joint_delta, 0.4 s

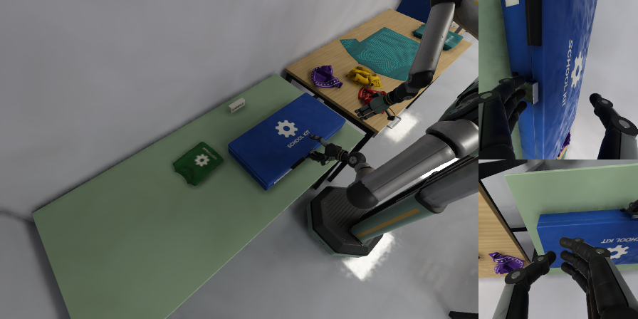R joints 111 -10 -126 130 -63 -25 134, 376 -12 242, 42 0 -91, -2 100 0, 6, tips 0 -13 145, 23 11 146, 0 11 146, -23 10 147. L joints 14 53 -94 112 70 -36 -143, 431 247 112, 88 2 -48, 48 0 88, 101, tips 0 60 145, 23 -58 147, 0 -59 147, -23 -59 147. Torso joints 904. Base. Camera 194 1000 1053, 38 -35 -85, -64 -77 3

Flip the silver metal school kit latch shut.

R477517519499466494496513t500494500i500507500m500507500r500507499 L477515489536532510474508t500506500i500494500m500496500r500495500 B500500500
